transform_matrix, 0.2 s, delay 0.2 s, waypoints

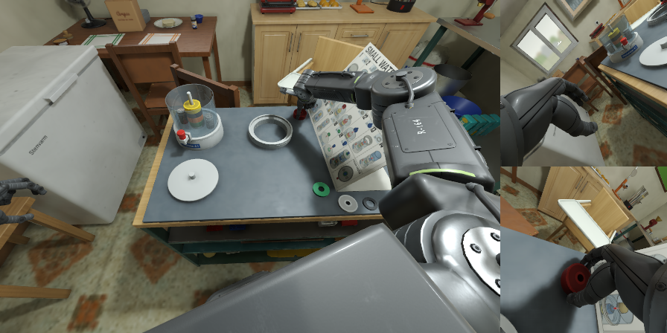R 648 -469 33, 0 0 -100, 65 -76 0, 56, tips 13 5 105, 20 74 106, 6 72 105, -8 34 55, -18 33 50. L 457 350 159, 28 -12 -95, -87 39 -31, 40, tips 13 -13 104, 20 -66 105, 5 -65 105, -8 -34 56, -18 -32 50. Base. Head -22 54. Camera 122 -27 533, 55 -22 -81, -37 -93 0
right matrix: 0.759 0.651 -0.001 0.648 0.651 -0.759 0.003 -0.469 0.001 -0.003 -1.000 0.033; gripper: 0.056; thumb: 0.013 0.005 0.105; index: 0.020 0.074 0.106; middle: 0.006 0.072 0.105; ring: -0.008 0.034 0.055; little: -0.018 0.033 0.050
left matrix: -0.405 -0.869 0.284 0.457 -0.914 0.386 -0.123 0.350 -0.003 -0.309 -0.951 0.159; gripper: 0.040; thumb: 0.013 -0.013 0.104; index: 0.020 -0.066 0.105; middle: 0.005 -0.065 0.105; ring: -0.008 -0.034 0.056; little: -0.018 -0.032 0.050
base: 0.000 0.000 0.000
head: -0.379 0.937

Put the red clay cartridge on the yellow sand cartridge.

right matrix: 0.751 0.661 0.000 0.649 0.661 -0.751 -0.004 -0.469 -0.002 0.003 -1.000 0.029; gripper: 0.050; thumb: 0.013 0.006 0.105; index: 0.020 0.066 0.106; middle: 0.006 0.071 0.105; ring: -0.008 0.034 0.054
left matrix: -0.405 -0.869 0.284 0.457 -0.914 0.386 -0.123 0.351 -0.003 -0.309 -0.951 0.159; gripper: 0.041; thumb: 0.012 -0.012 0.105; middle: 0.005 -0.066 0.106; ring: -0.008 -0.034 0.055; little: -0.017 -0.032 0.050
